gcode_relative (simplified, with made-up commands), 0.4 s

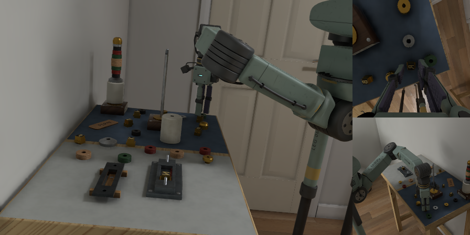R 417 -382 907, 0 0 -100, -76 -64 0, 33. Base. Camera 1009 644 1219, -42 -86 -28, -91 41 9

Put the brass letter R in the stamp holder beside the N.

G91 G1 X-0.3 Y0.1 Z-12.2 A0.2 B-0.1 C0.2 S27.5
